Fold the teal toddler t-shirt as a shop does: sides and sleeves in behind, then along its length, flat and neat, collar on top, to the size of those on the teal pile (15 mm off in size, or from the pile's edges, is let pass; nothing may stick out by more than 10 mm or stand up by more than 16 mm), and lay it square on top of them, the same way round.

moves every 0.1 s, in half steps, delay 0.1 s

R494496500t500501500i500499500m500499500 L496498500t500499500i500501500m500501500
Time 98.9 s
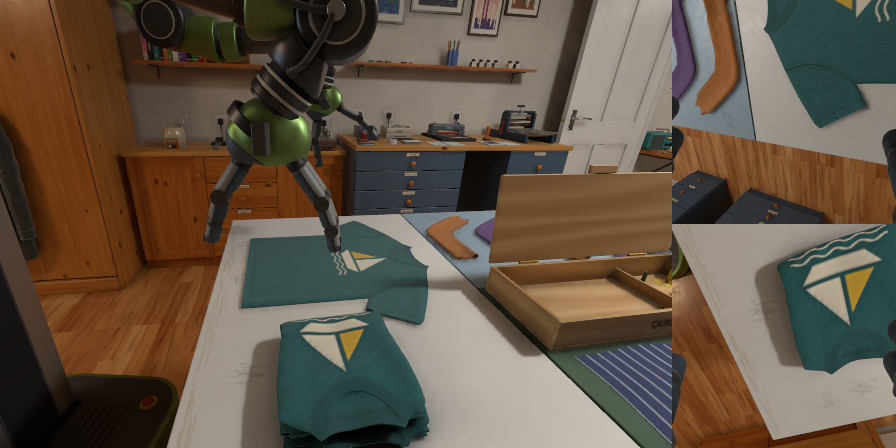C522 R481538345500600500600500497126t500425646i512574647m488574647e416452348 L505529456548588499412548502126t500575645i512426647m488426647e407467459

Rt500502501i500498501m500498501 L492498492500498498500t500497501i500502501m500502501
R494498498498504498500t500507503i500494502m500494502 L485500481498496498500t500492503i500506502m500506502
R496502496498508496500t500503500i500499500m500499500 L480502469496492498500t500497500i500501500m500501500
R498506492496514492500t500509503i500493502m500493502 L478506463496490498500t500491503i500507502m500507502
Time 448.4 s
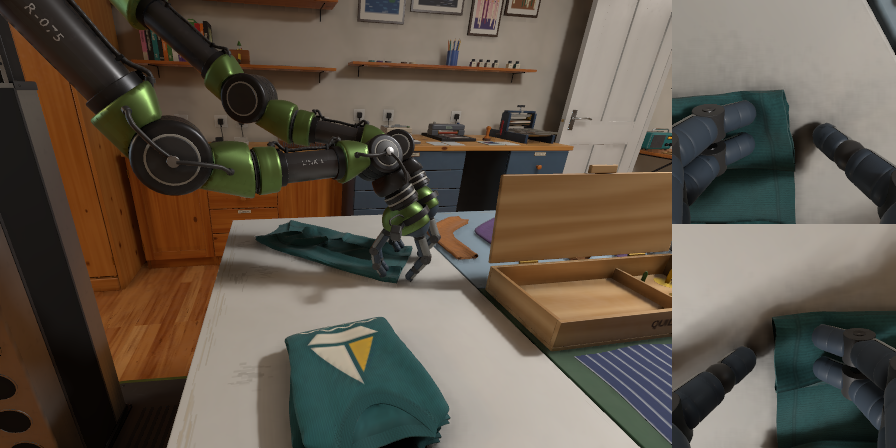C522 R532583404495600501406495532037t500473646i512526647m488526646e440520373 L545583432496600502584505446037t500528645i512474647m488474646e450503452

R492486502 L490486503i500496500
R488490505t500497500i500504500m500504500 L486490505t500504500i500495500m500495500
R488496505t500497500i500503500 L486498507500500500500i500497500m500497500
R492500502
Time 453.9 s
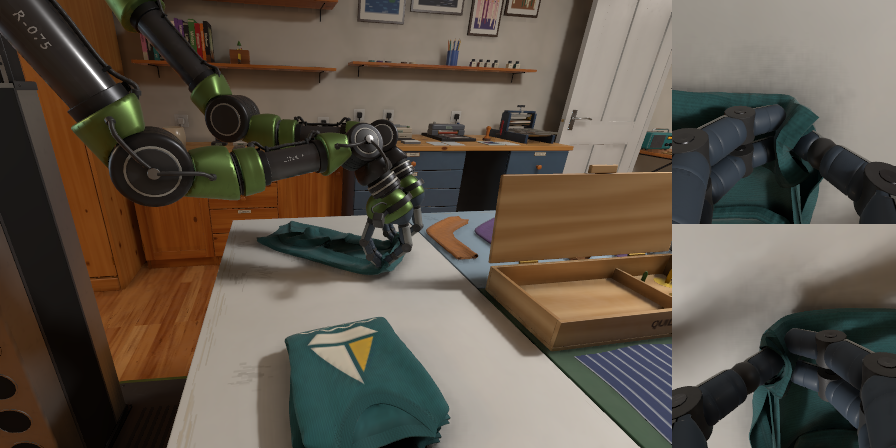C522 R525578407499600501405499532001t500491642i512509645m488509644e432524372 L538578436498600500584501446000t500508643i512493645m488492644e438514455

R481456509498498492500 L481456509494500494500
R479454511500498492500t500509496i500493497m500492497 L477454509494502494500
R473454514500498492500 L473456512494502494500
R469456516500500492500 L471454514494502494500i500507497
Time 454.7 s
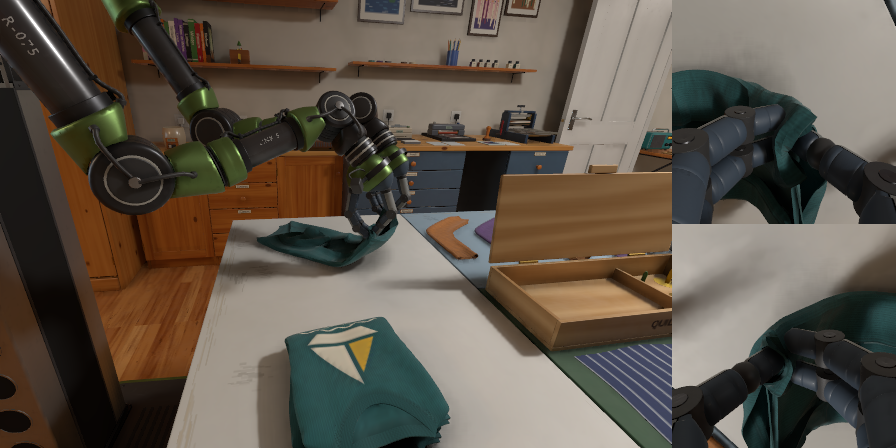C522 R517563412509600499405509531000t500491643i512509645m488509645e424528372 L530563440506600493583491445000t500508643i512492645m488492644e427522459

R447464525499498490500 L447464523492502492500
R446466527499498490500 L445468525492502494500
R442472529497500490500 L442472527494502494500
R440474532497500490500 L440476530494502494500
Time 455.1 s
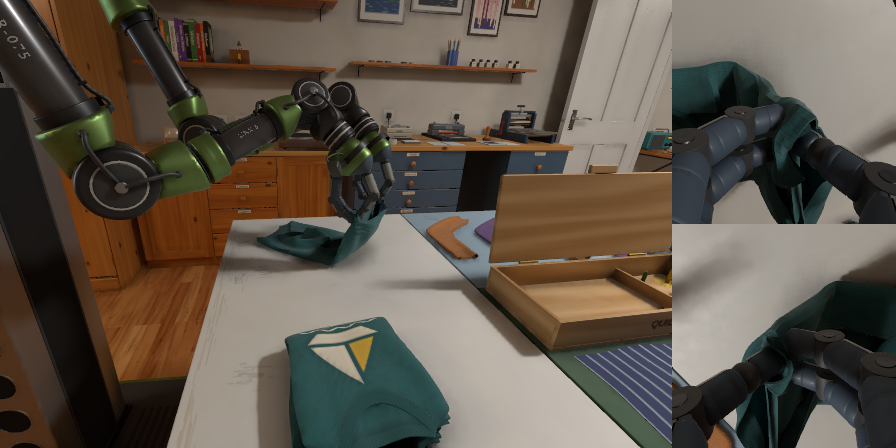C522 R509556416516599499406515530000t500491643i512509645m488509645e418530371 L522556444511599488582484445000t500508643i512493645m488492644e418527461

R436482532497500490500i500493497 L440480532494502492500
R436484532497498490500 L438484530492502492500
R436490532497498490500 L438488530492500492500
R440494530499498490500 L440494530494500492500
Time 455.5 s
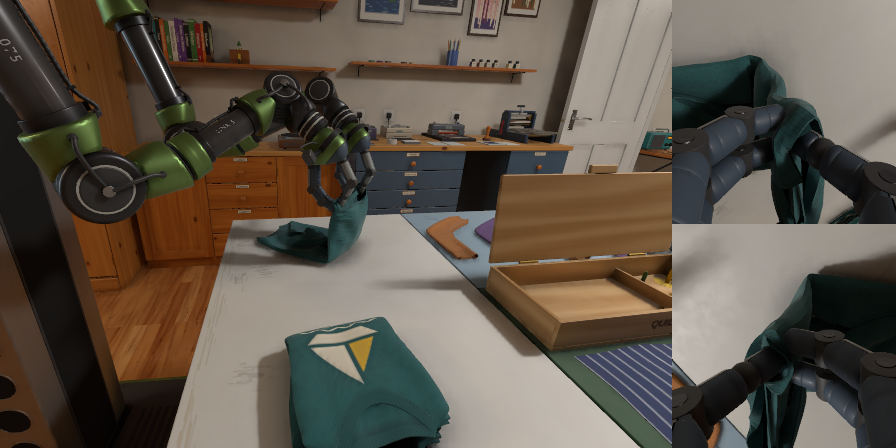C522 R498553422522598498407522529000t500491643i512508645m488509645e412531371 L511552449515598484580478444000t500508643i512493645m488492644e407531463

R444502527499500490500 L444500527494502494500
R447506525499500490500 L447504525494502494500
R451510525497498490500 L451510523492502494500
R453512523498498492500 L453514523494502492500
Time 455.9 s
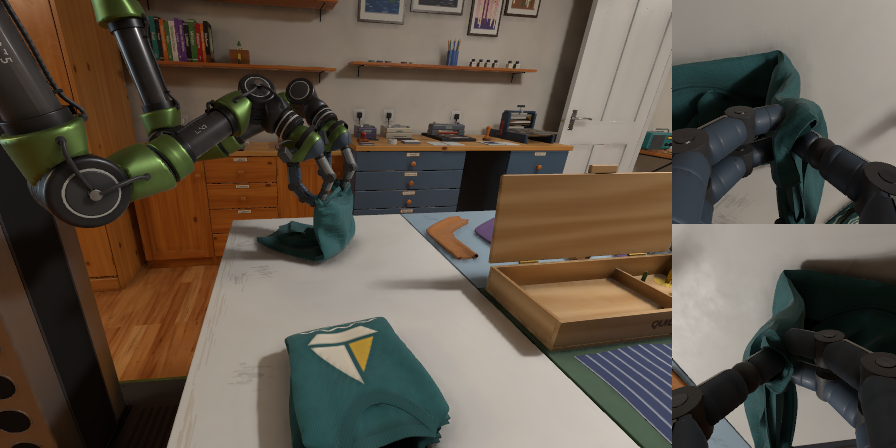C522 R488552427528596497408528529000t500491643i512508645m488508645e406532369 L501552454519596479579473445000t500508643i512493645m488492644e397533464

R455516523498498492500 L455518521494502492500
R457520521500500492500 L457518519494502494500
R459524518500500492500 L459522518494500494500
R463524516500500492500 L463524518494500494500
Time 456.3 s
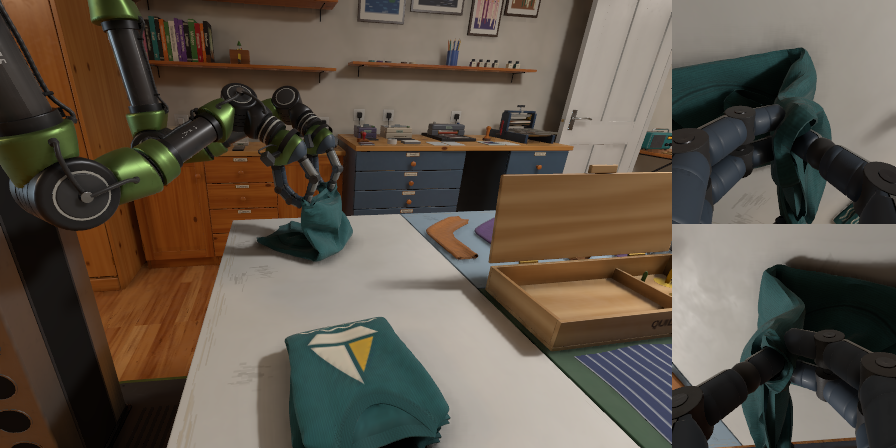C522 R481555431533594496410533527000t500491643i512508645m488508645e403533367 L494555458523594475577467445000t500508643i512493645m488492644e387535463

R467524516500498492500 L467526516494500494500
R469526514500498492500 L469526514496502494500
R473528512500500492500 L473526512496502494500
R475528512500500494500 L475526510496502494500
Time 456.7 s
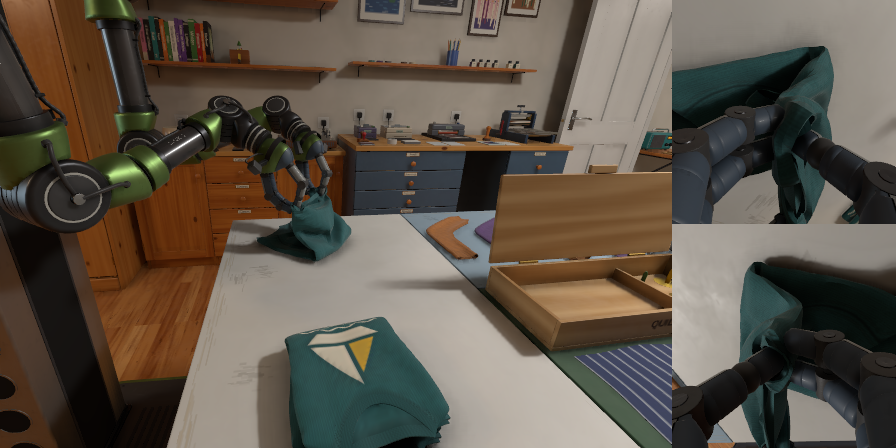C522 R475559434538592496411538527000t500491643i512508645m488508645e400534365 L488559461526592472576462447000t500508643i512493645m488492644e379535462

R479526509500500494500 L479526509496500496500
R481524509500498494500 L480526507496500496500
R482522507 L482524507496500496500
R484522505498500496500 L484522505
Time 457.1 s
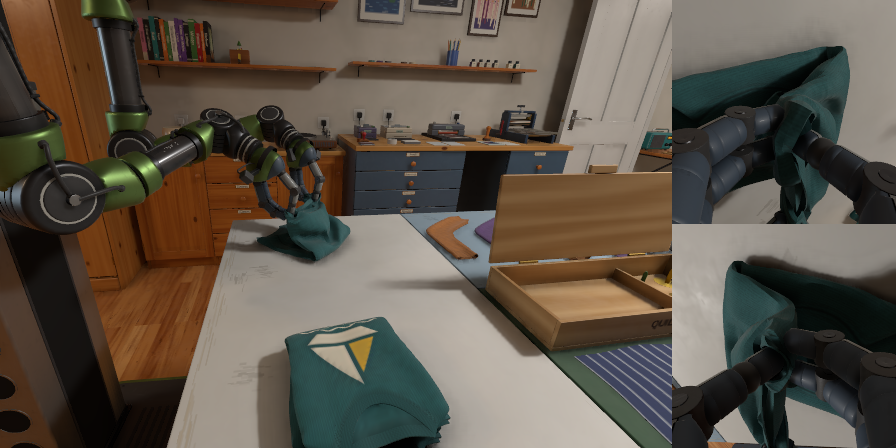C522 R471564436542591496413542526000t500491643i512508645m488508645e399534364 L484564462529591469574458447000t500508643i512493645m488492644e375535460

L490512503
R494506500500500498500
hold
R498500498
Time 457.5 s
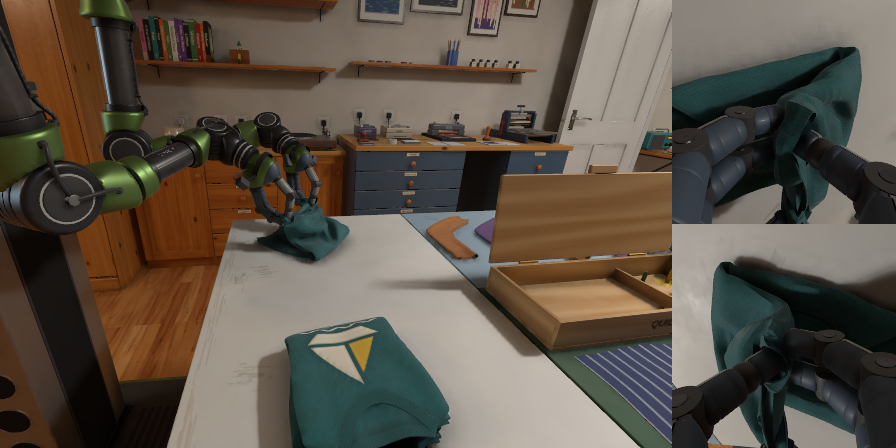C522 R469567436544590495414543526000t500491643i512508645m488508645e398534364 L482567463530590468574457448000t500508643i512493645m488492644e373535459

hold
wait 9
R496502500500500498500 L496502500500500498500
R494504500 L492506502
R490508501 L490510503498500498500
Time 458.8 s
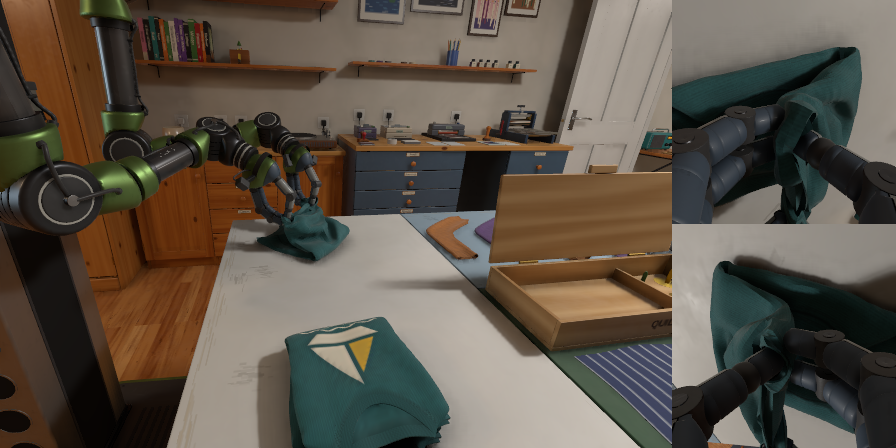C522 R469567436544590495414543526000t500491643i512508645m488508645e398534364 L482567463530590468573457448000t500508643i512493645m488492644e373535459

R488510501500502498500 L490512503
R488514503 L490514503498500498500
R488516503 L488516505
R488516503500500498500 L488518505500500496500
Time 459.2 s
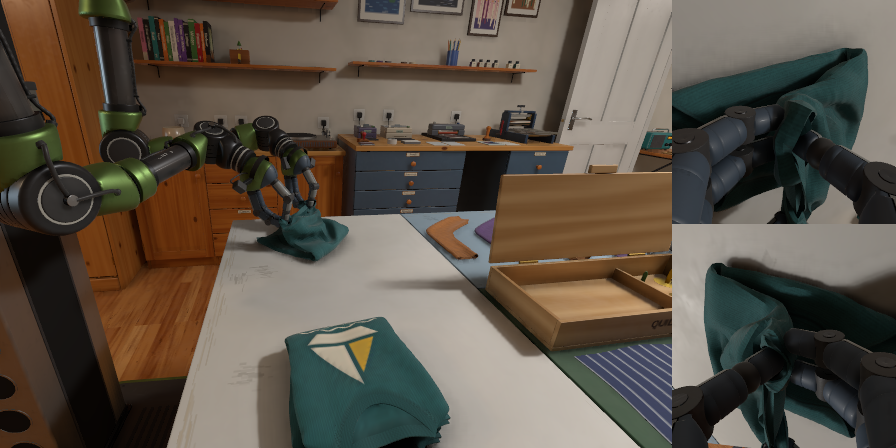C522 R468569437545589495414544526000t500491643i512508645m488508645e398534364 L481569464531589467573456448000t500508643i512493645m488492644e371534458

R488518503500500496500 L488520505
R490520501 L490520503500498498500
R490522501 L490522503498498498500
R492522500500500498500 L492522502
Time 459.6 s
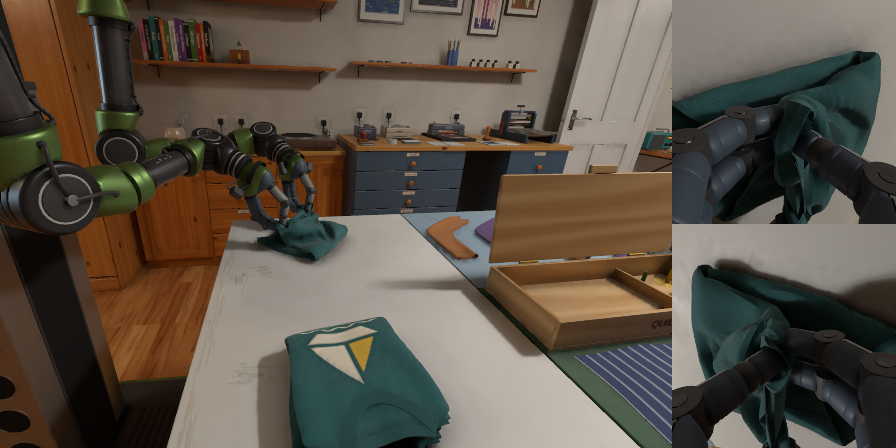C522 R466573438546589495415546526000t500491643i512508645m488508645e397534364 L479573465532589467573454449000t500508643i512493645m488492644e370534457

R492520500 L494520502
R494516500500502498500 L496516502500500498500
R494514500 L496514500
R496510500 L496508500500500498500
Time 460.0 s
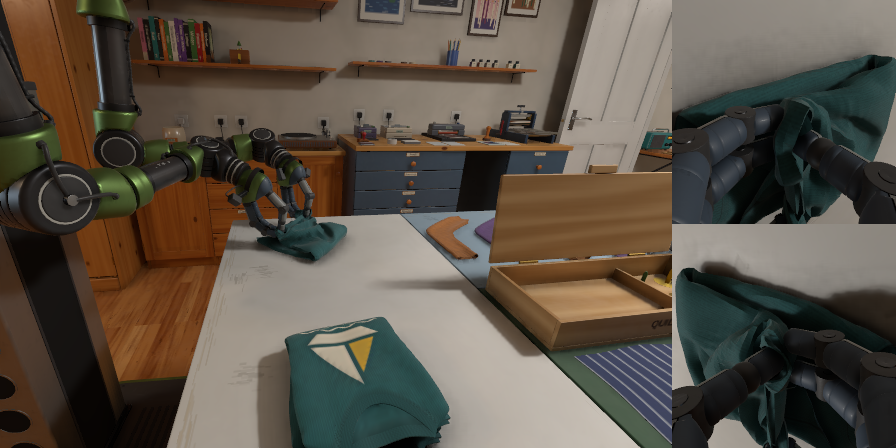C522 R465576438547588494416547526000t500491643i512508645m488508645e397534363 L478577465533588466572453449000t500508643i512493645m488492644e369534457

hold
hold
hold
R504496496500500502500 L504496494502500502500
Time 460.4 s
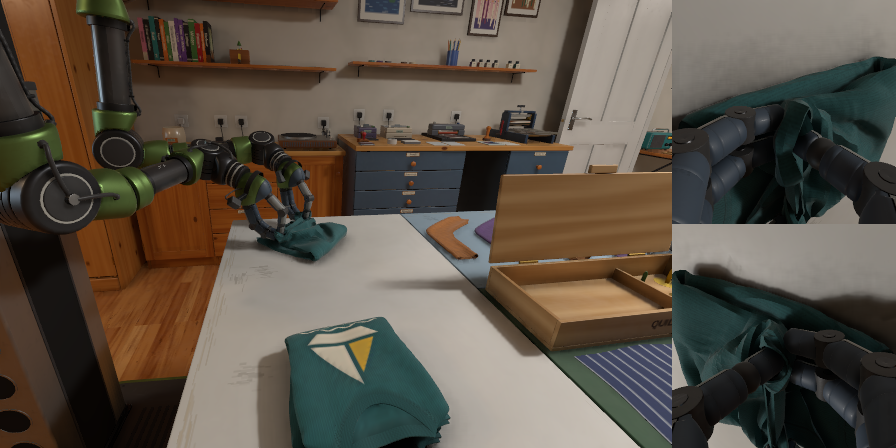C522 R465578438547588494416547527000t500491643i512508645m488508645e397534364 L478578466534588466572453449000t500508643i512493645m488492644e368534457

R510492495502500506500t500504498i500497499m500497499 L508494492504500506500t500496498i500503499m500503499
R512492493502500508500t500497501i500504501m500504501 L509492489506500508500t500504501i500496501m500496501
R510494495503500510500t500491503i500508502m500508502 L508494492506500508500t500509503i500491502m500492502
R508496496503500510500t500488503i500512502m500512502 L506496494506500508500t500513503i500487502m500488502
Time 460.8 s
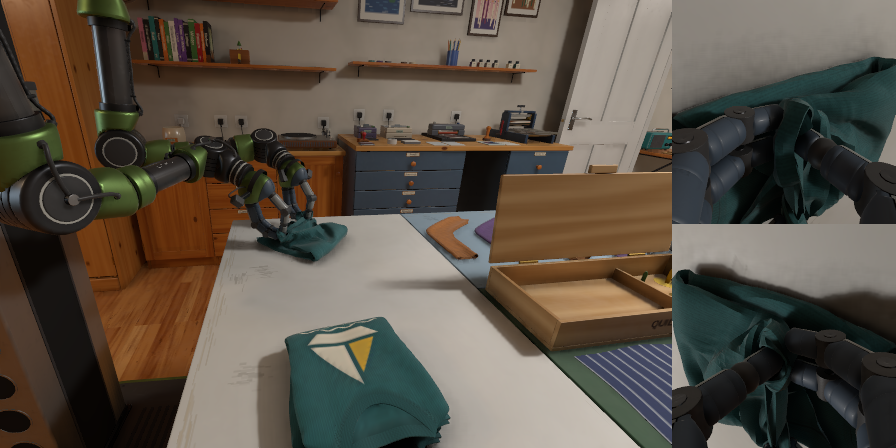C522 R466577437544590495414544527004t500490643i512510645m488510645e398534364 L479577465531590468574456448002t500510643i512491645m488491645e370534458

R506496496505500510500t500491502i500508501m500507501 L506496494506498508500t500508502i500492501m500493501
R504496498504500508500t500492500i500508500m500508500 L502494496506500508500t500508500i500492500m500492500
R500496498504500508500t500497500i500503500m500504500 L500496496504500508500t500504500i500496500m500496500
R496496502502498508500t500495500i500506500m500506500 L496496498504500508500t500506500i500494500m500493500
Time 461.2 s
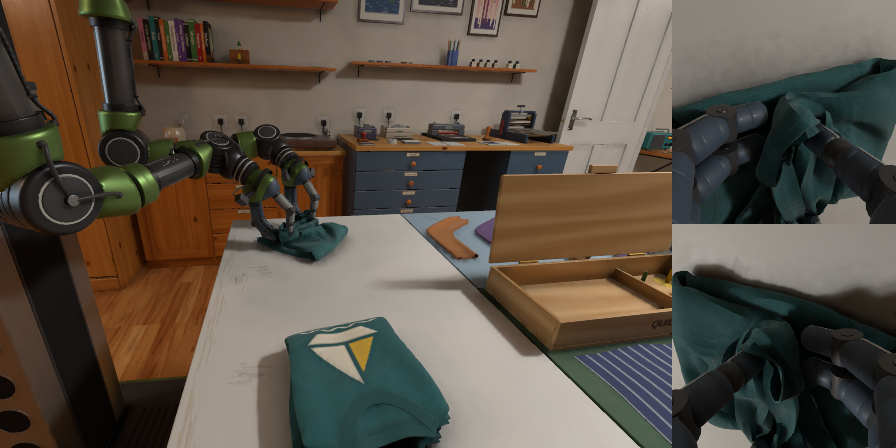C522 R467577437539592497412538528025t500478645i512521646m488520646e398534364 L480577464527592472576462447024t500521645i512480646m488480646e371534459

R494496502503498510500t500496500i500504500 L494498500507500510500
R490498505503500510500 L488498503507500510500
R486498505503500510500 L486498505506500508500
R484500507505500510500 L482498505506500508500
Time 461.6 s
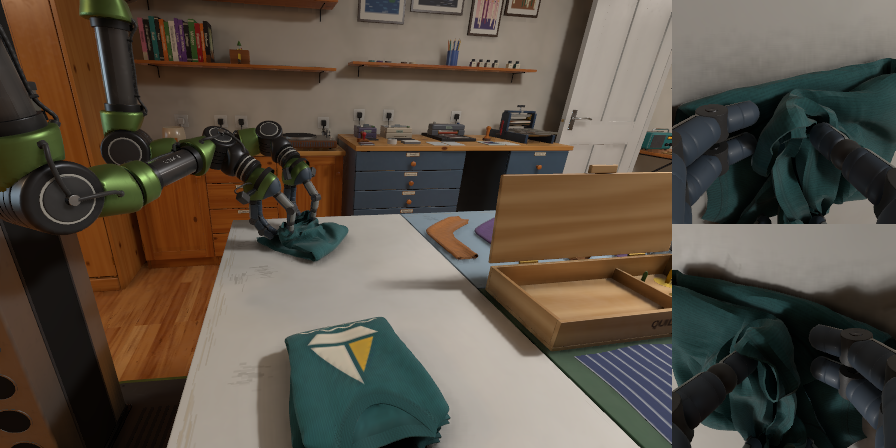C522 R466576438533594498410532528034t500474645i512525646m488525647e399534364 L479577464521594475578468446033t500526646i512475646m488475646e372534459

R482500507505500510500 L480500507506500508500
R480500507505500510500 L480500507506500508500
R480500507502500508500 L480500507504500508500
R481500509502500506500 L480498507504500506500
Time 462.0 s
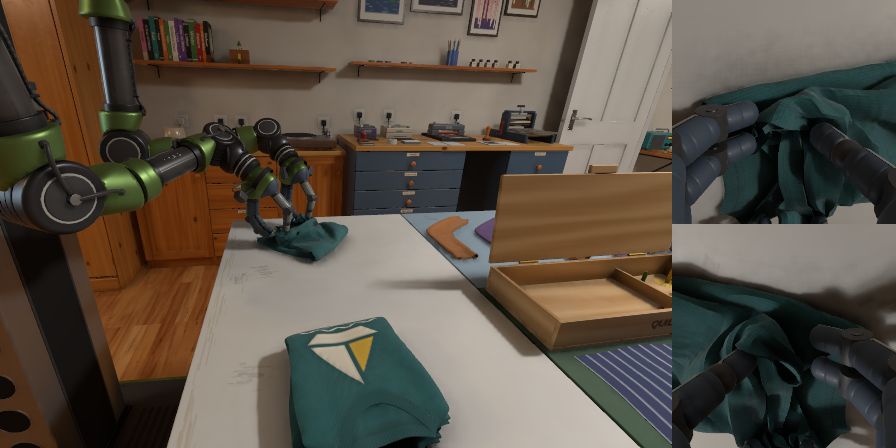C522 R463577439528596501408526529034t500474645i512525646m488525647e399534365 L476577466517596478579473445034t500526646i512475646m488475646e371534459

R481498509 L481498509
R479498509 L480498507
R480498507 L480498507
R482498507 L482498505
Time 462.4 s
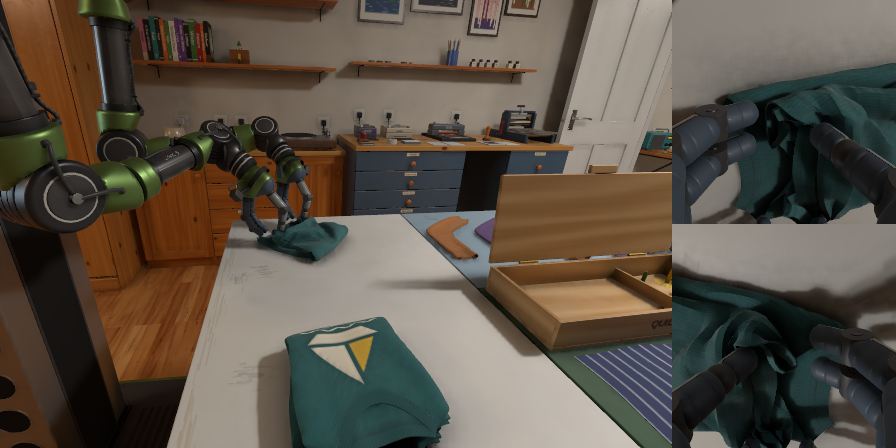C522 R460577441526597501408524529034t500474645i512525646m488525647e399534365 L473577467515597479580476445034t500526646i512475646m488475646e370534458

R484498505 L484498507
R486498505 L486498505
R488498503 L488498505
R492500502
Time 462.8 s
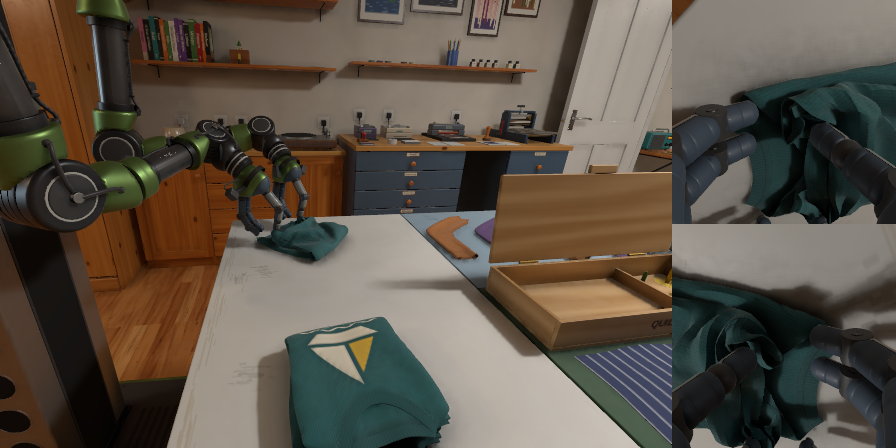C522 R457576442526597501408524529034t500474645i512525646m488525647e398534365 L470577469515597479580476445034t500526646i512475646m488475646e368534457

R494500500 L494500500
hold
hold
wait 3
R498490498 L498490498
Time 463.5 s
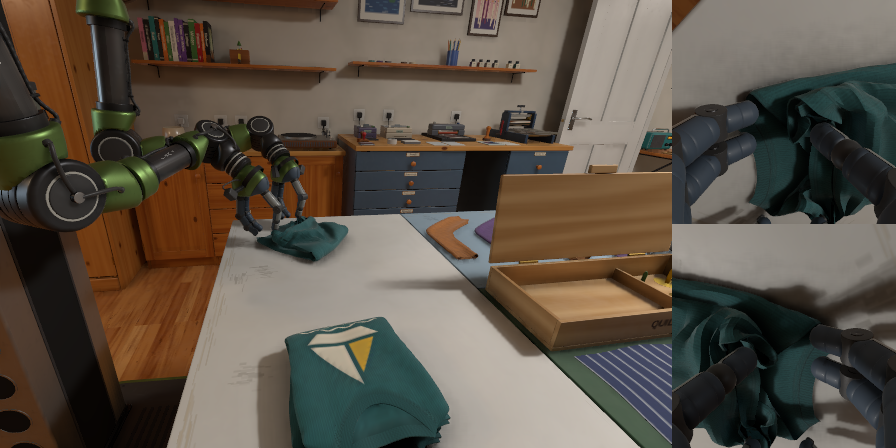C522 R457577443526597501408524529034t500474645i512525646m488525647e398534366 L469577469515597479580476445034t500526646i512475646m488475646e368534457

R498484498 L498482498
R498474498 L498474498
R498470500 L498470500
R498466500 L500466500
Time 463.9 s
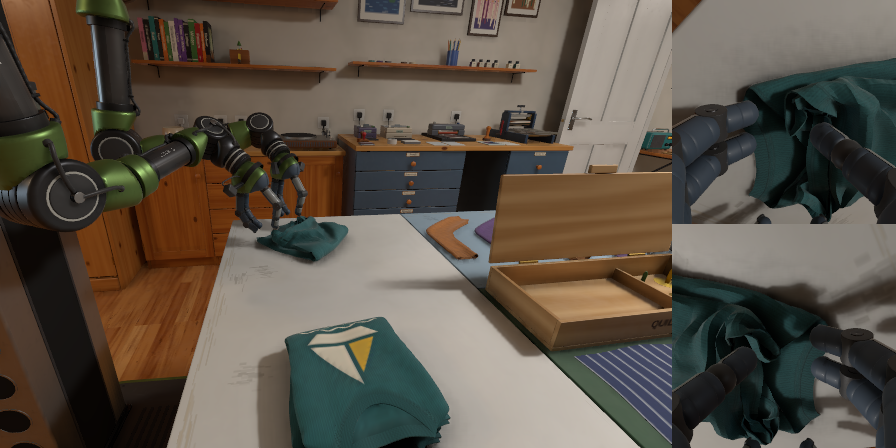C522 R457574442526597501407524529034t500474645i512525646m488525647e398534366 L469574469515597479580476445034t500526646i512475646m488475646e368534457

R498464498 L500464498
R498464498 L500464498
R500466498 L498466498
R498470498 L498470498
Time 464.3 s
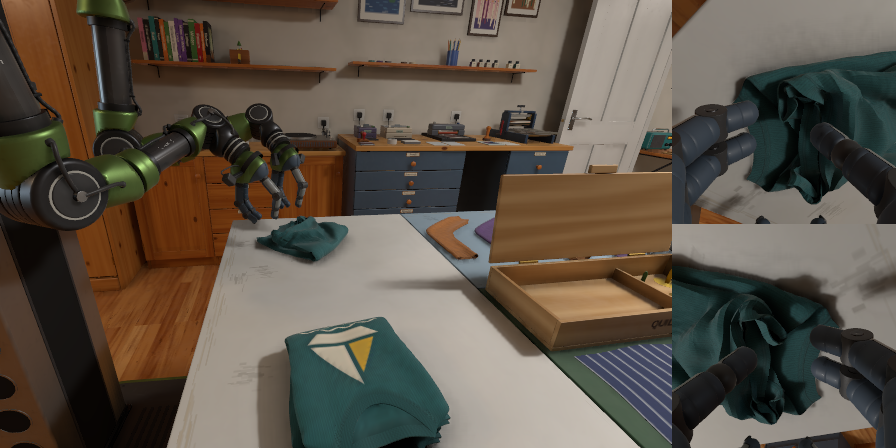C522 R457568443526597501407524529034t500474645i512525646m488525647e398534367 L470568469515597479580476445034t500526646i512475646m488475646e369534457

R498476498 L498474498
R498484498
hold
hold
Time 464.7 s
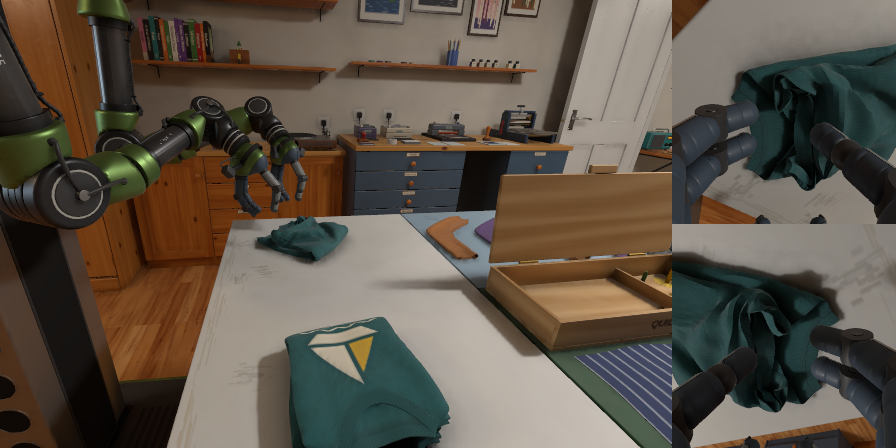C522 R457564443526597501407524529034t500474645i512525646m488525647e399533367 L470564469515597479580476445034t500526646i512475646m488475646e370534458

hold
R514500491500500502500t500499500i500501500m500501500 L512498491502498502500t500501500i500499500m500499500
R529500484502502506500t500498500i500503500m500502500 L525498483502498504500t500503500i500497500m500498500
R543500477502502508500m500502500 L539498476504498508500
R551500475505502510500t500497500i500503500m500503500 L546500471505498510500t500503500i500497500m500497500
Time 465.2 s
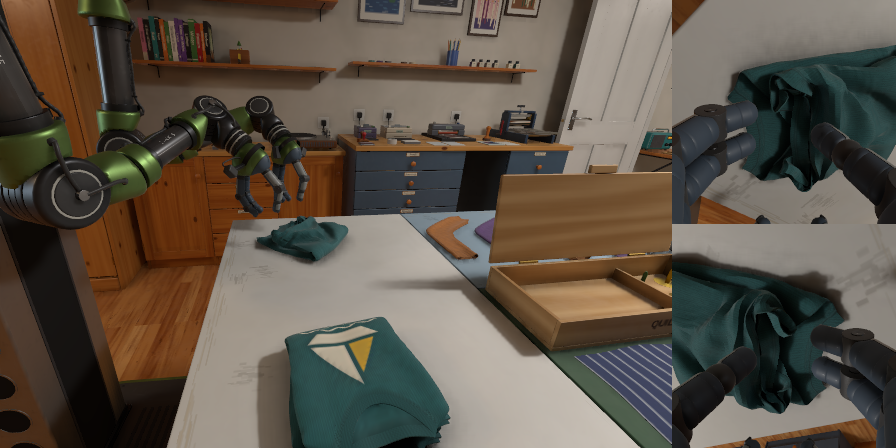C522 R459564442525597501407523530036t500473645i512526647m488526647e399533367 L471564468514597480580477445036t500527646i512474647m488474646e371534459

R554502473505502512500m500503500 L550502469507498510500t500502500
R556504473505502512500t500496500i500503500m500504500 L550504469509498510500t500503500i500497500m500496500
R552508473505502512500 L548506469509498512500i500497500
R551510475505502514500t500496500i500504500m500504500 L544508471509498512500t500504500i500496500m500496500
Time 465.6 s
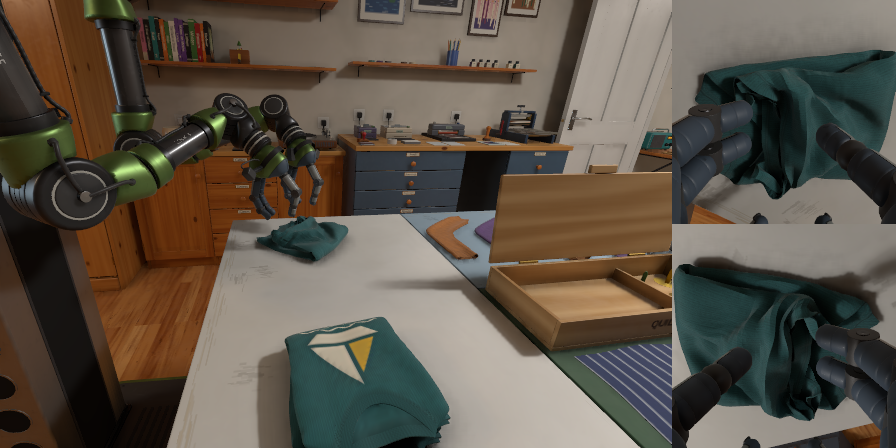C522 R468565438518598503406516531042t500470645i512529647m488529647e402533367 L480565463508598484582484445042t500530646i512471647m488471647e380535462

R545512475505502514500 L541510474509498512500
R541514480505502514500t500497500i500504500m500504500 L535512478509496512500t500504500i500496500m500497500
R533514482505502514500 L529514480509496512500
R525516486505502514500t500498500 L523516485509496512500m500498500
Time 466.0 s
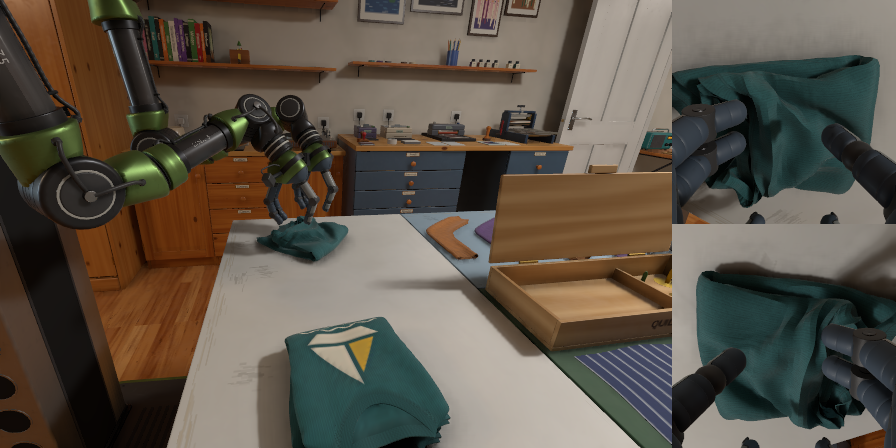C522 R477567434509599506406507533050t500466645i512533647m488533647e405533368 L488567459501599489584493446049t500534646i512467647m488467647e389534463

R517516489505502512500 L515516489507498512500
R512518493505502510500i500501500 L510516491507498510500
R506516496505502510500 L506516494504498508500
R504514498502502508500 L502514496504498508500
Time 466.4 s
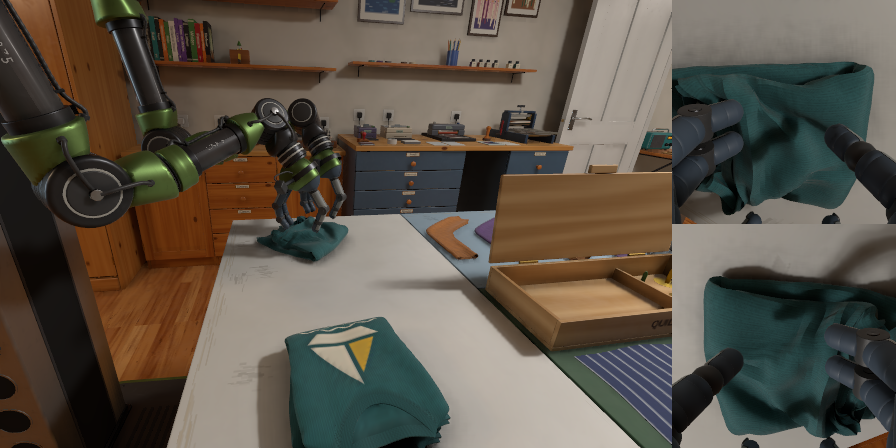C522 R480570432501600509406498534053t500464645i512534647m488535647e408532369 L491570457494600493585502447053t500536646i512466647m488466646e396533463

R500512498 L500512498
R498512498 L500512498502500502500
R498512498 L498514500
R498516498502500500500 L498516498
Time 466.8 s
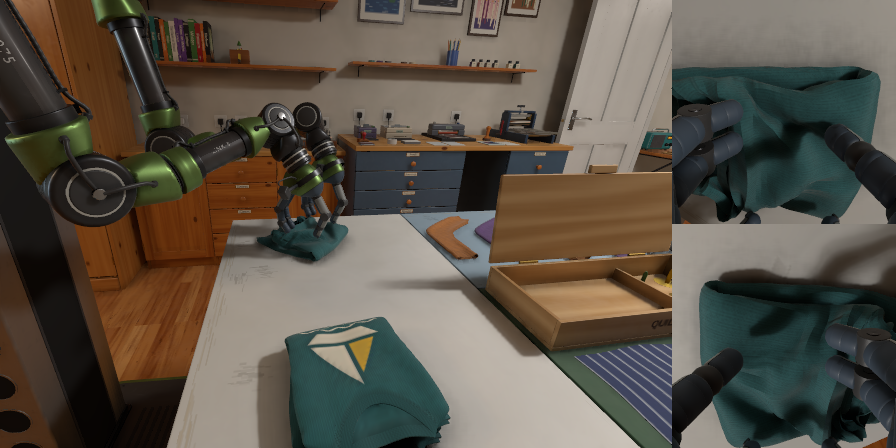C522 R481573432498600509406494535053t500464645i512535647m488535647e409532369 L491573457490599495585506448053t500536646i512466647m488466646e397533463

R498518498 L498518500
R498520498 L498520498
R498520500 L498520500
R498518500 L500518498
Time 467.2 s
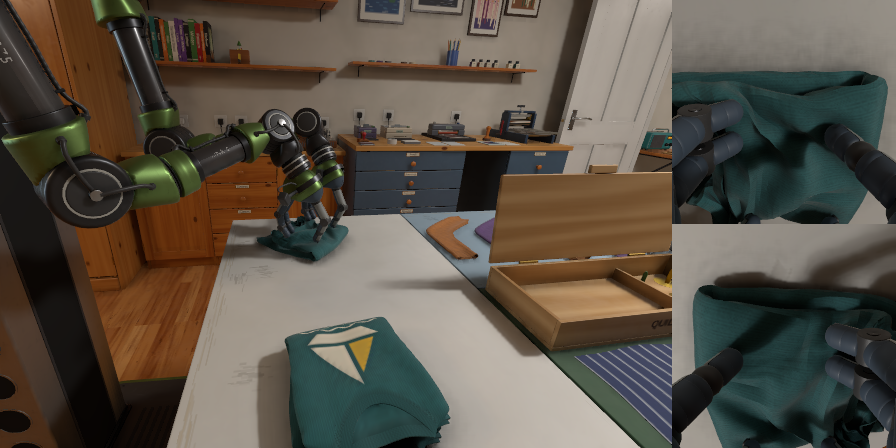C522 R481576432497599510406494534053t500464645i512535647m488535647e408532369 L491576457490599495585506448053t500536646i512466647m488466646e397533463

R498516498 L500514500
R498512498 L498512498
R500508498
hold
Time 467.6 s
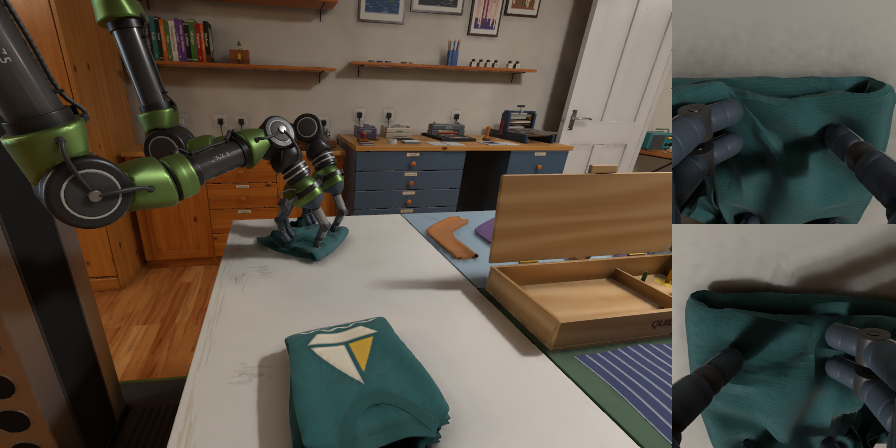C522 R481579432497599510406494534053t500464645i512535647m488535647e408532368 L492579457490599495585506448053t500536646i512466647m488466646e396533463

L498500500
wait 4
Rt500499500
hold
hold
hold
R498502500 L498502498
R498504500
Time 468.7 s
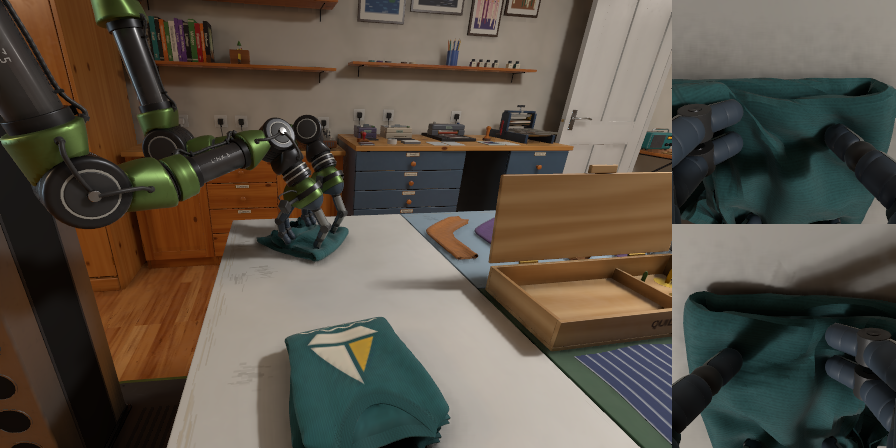C522 R481580432498599510406494534054t500464645i512535647m488535647e408532368 L491580457490599495585506448053t500536646i512466647m488466646e396533463

L498504498
R498502498
R498502498
R498504498 L498502498
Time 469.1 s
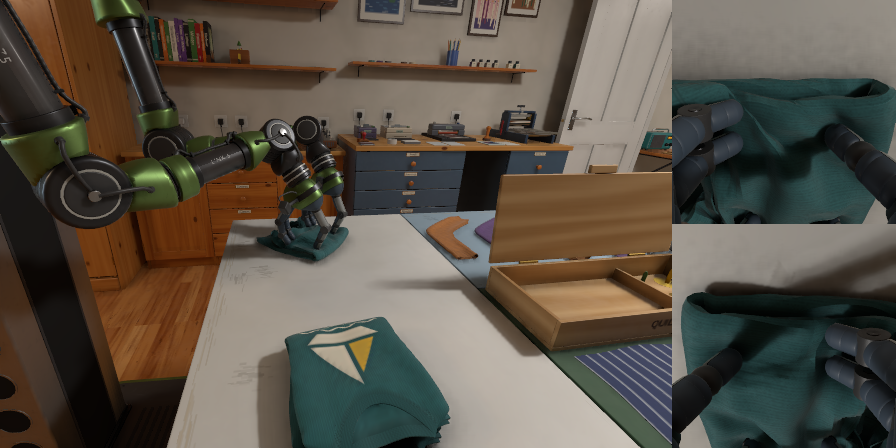C522 R481580432498599510406494534054t500464645i512535647m488535647e408532368 L491580457490599495585506448053t500536646i512466647m488466646e396533463

Lt500501500
R498502500 L498502498
R498502500 L498502500
R498502500 L498504500
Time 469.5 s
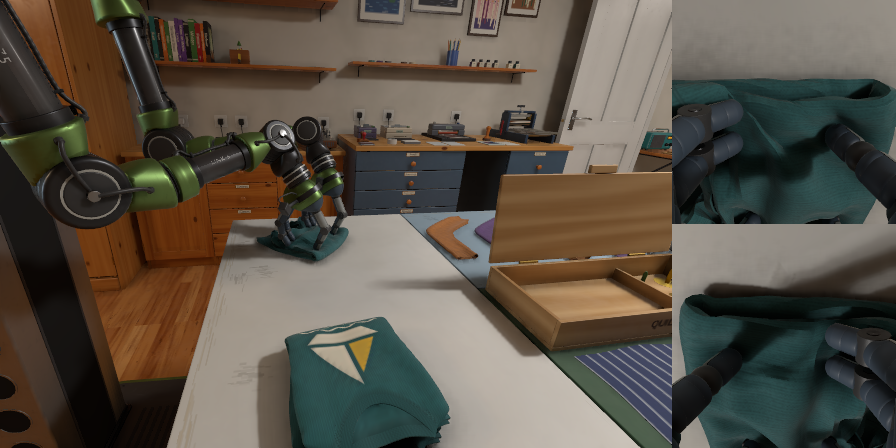C522 R481581432498599510406494535054t500464645i512535647m488535647e408532368 L491581457490599495585506448053t500536646i512466647m488466646e396533463

R498502500
R498502500t500501500 Li500499500
hold
hold
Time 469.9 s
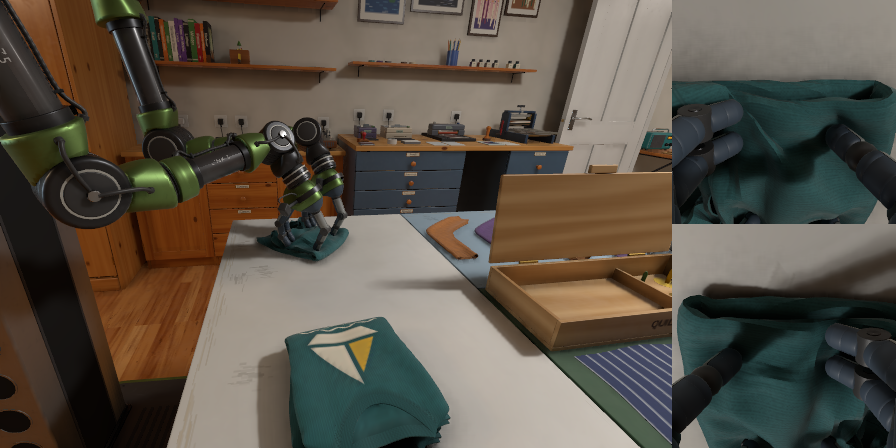C522 R481581432498599510406494535054t500464645i512535646m488535647e408532368 L491581457490599495585506448054t500536645i512465647m488466646e396533463

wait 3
Rt500500501m500501500
hold
hold
Rt500499500
hold
R498504498 L498502498
R498506498 L498506498
R498508500t500500499
L498506498
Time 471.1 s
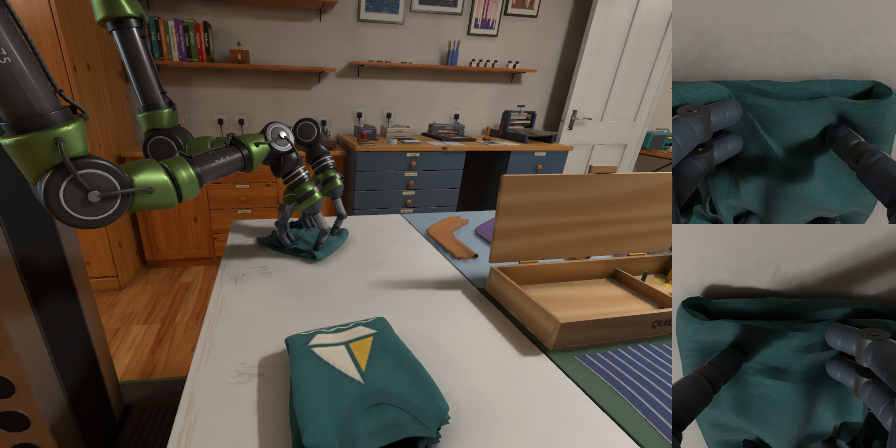C522 R481582432498599510406494534054t500464646i512535646m488535647e408532368 L491581457490599495585506448054t500536645i512465646m488466646e396533463

R498506500
L498506498
Lt500499500
hold
Rt500499501 L496504500m500499500
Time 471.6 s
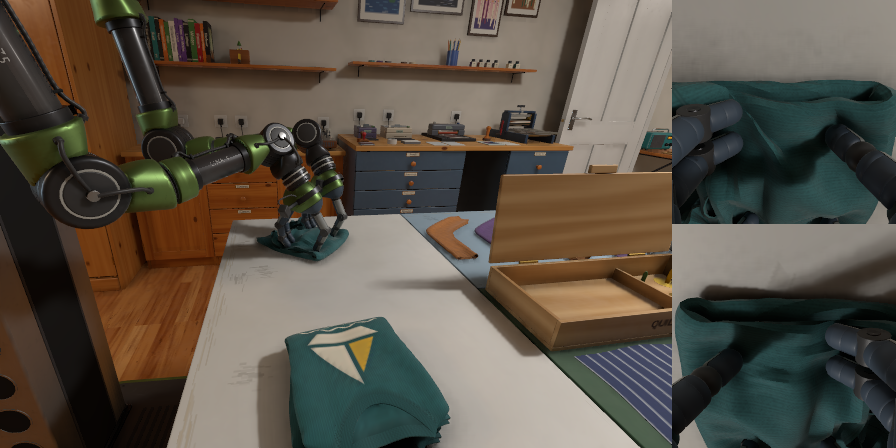C522 R481582432498599510406495535054t500464645i512535646m488535647e408532368 L491582457491599495585505448053t500536645i512465646m488465646e396533463

Lt500501500
hold
R498506500 Li500499501
L498502498t500500501
R498504498t500497501i500503500m500503500 Lt500503501i500496501m500496501
R496504500t500496501i500504500 L496504500
R494504500t500495501i500505500m500504500 L494504502t500504500i500495500m500497500
R492504502t500493501i500505500m500506500 L492504502t500507500i500493499m500497499
R492504502t500493500 L490502503
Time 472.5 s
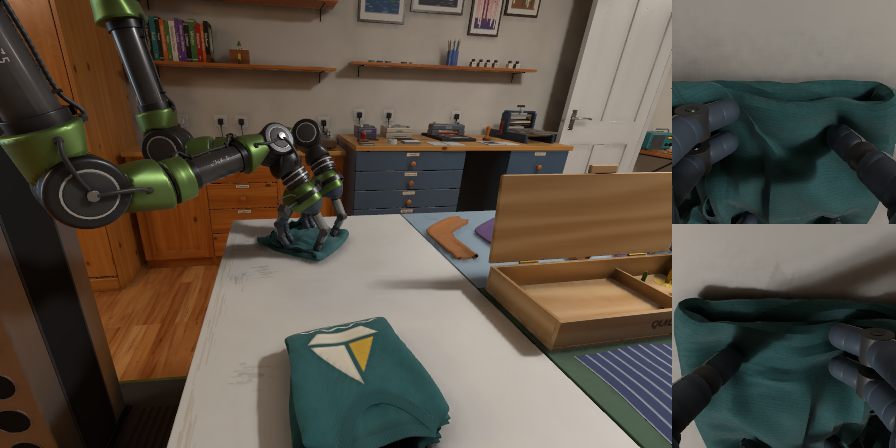C522 R481582432498599510406495535058t500463646i512538646m488537647e408532368 L491582457491599495585505448058t500538646i512463647m488462647e395533463

R492504502t500490500i500505500m500508500 L490502503t500509500i500491500m500495500
R492504500500500500500t500491500i500503500 L490504503500500500500t500508500m500497500
R492504500t500489499i500505500m500509499 L492504502t500510500i500491500m500495500
R492504500t500490499i500505500m500503500 L492502502t500509500i500492500m500496500
